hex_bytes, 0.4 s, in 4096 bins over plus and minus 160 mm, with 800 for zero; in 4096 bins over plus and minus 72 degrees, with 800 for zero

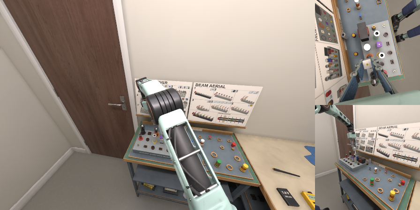R -17 508 579, 25 97 -4, -14 0 -99, 24. Base. Camera 714, 0 55 84, 100 0 0

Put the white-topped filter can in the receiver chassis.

5688389D17EF7FA833E5B800800800
